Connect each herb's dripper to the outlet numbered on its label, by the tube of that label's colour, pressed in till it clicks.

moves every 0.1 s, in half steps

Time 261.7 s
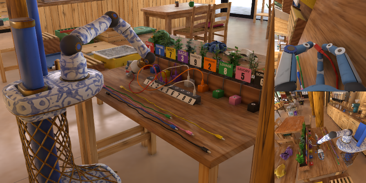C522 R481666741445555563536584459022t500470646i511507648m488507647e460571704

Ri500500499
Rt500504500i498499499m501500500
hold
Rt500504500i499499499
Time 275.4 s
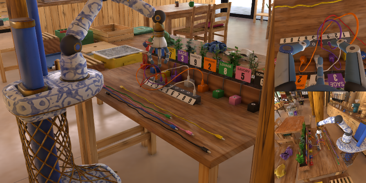C522 R529628661499600499498501600065t500459647i536520647m465520647e455531677

R543524370499468498500e560512448
R542522371499468498500e561516445
R540524372497470500500
R543524373497470497500
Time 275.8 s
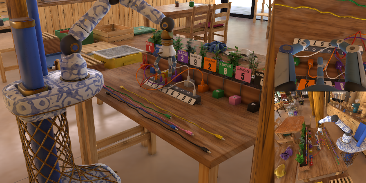C522 R538633634499600498475502597065t500459647i536520647m465520647e469535665

R542524371499468498500
R542522371499468498500e555536426
R542522374499468498500e551542424
R538522385499472498500e544542425
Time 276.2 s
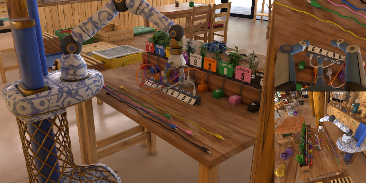C522 R546638607500600498453502588065t500459647i536520647m465520647e481542649

R534518396499476496500e535540430
R527514421499480496500
R518510445499486498500
R510504472499492498500
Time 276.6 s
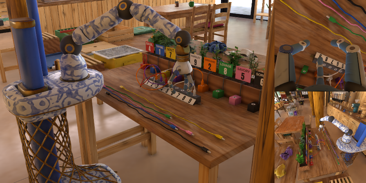C522 R551641591501600498442502582065t500459647i536520647m465520647e487550636

hold
R500498500
hold
hold
